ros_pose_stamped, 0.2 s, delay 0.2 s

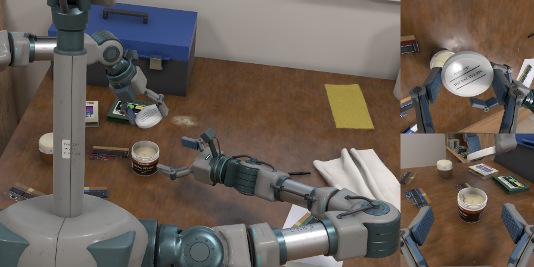R 493 -161 846, 50 85 -18, 87 -49 10, 96. L 562 -102 906, 9 -45 -89, -12 -89 44, 73. Camera -733 -198 1878, 79 -2 -62, 3 -100 7
right_pose: {position: {x: 0.4934, y: -0.1609, z: 0.8464}, orientation: {x: -0.646, y: -0.417, z: -0.572, w: 0.288}}
right_gripper: {position: 0.0960}
left_pose: {position: {x: 0.5622, y: -0.1020, z: 0.9056}, orientation: {x: 0.970, y: -0.048, z: 0.060, w: 0.230}}
left_gripper: {position: 0.0726}

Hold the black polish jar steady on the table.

right_pose: {position: {x: 0.4987, y: -0.1523, z: 0.8151}, orientation: {x: -0.723, y: -0.347, z: -0.539, w: 0.257}}
left_pose: {position: {x: 0.5679, y: -0.0999, z: 0.8847}, orientation: {x: 0.998, y: 0.000, z: 0.012, w: 0.054}}
left_gripper: {position: 0.0628}
